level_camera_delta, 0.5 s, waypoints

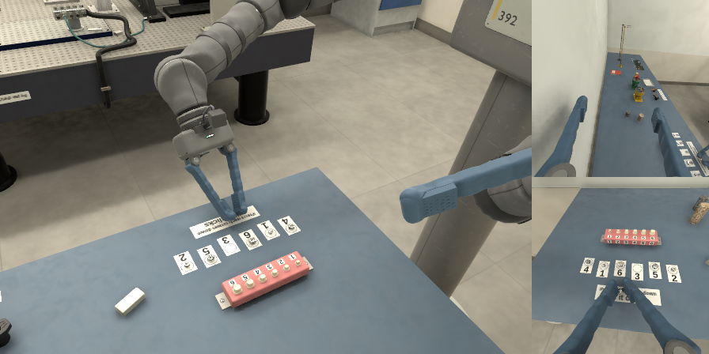R -24 533 526, 42 72 -56, -74 -8 -67, 10. L 157 213 166, -84 41 -36, -37 5 93, 124. Camera 558, 4 65 76, 100 -6 0

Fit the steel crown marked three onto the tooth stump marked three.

R501500520467509471498 L500500500500500500500
